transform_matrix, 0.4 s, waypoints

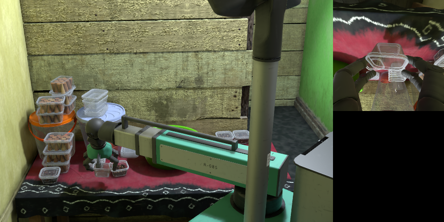R 723 67 92, 35 -31 -88, 66 75 -1, 70, tips 18 -47 147, 18 39 141, -18 38 141, -18 -38 141. Camera -515 960 959, 64 -66 -39, -72 -69 -2
matrix: -0.666 0.658 0.351 0.723 0.579 0.753 -0.313 0.067 -0.470 -0.005 -0.883 0.092; gripper: 0.070; thumb: 0.018 -0.047 0.147; index: 0.018 0.039 0.141; middle: -0.018 0.038 0.141; ring: -0.018 -0.038 0.141

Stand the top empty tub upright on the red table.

matrix: -0.666 0.658 0.351 0.723 0.579 0.753 -0.313 0.067 -0.470 -0.005 -0.883 0.063; gripper: 0.065; thumb: 0.018 -0.044 0.147; index: 0.018 0.037 0.141; middle: -0.018 0.037 0.140; ring: -0.018 -0.037 0.140
